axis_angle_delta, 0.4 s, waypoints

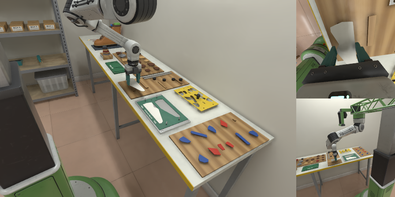R 513 313 915, 1 0 -100, 99 -11 1, 59. Base. Camera 21 -512 1450, 50 66 -57, 82 -57 5

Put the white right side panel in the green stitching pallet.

position: 4.2 -15.2 0.3; rotation: -0.45 0.88 -0.17 0.1; gripper: 5.3
base: 0.0 0.0 0.0
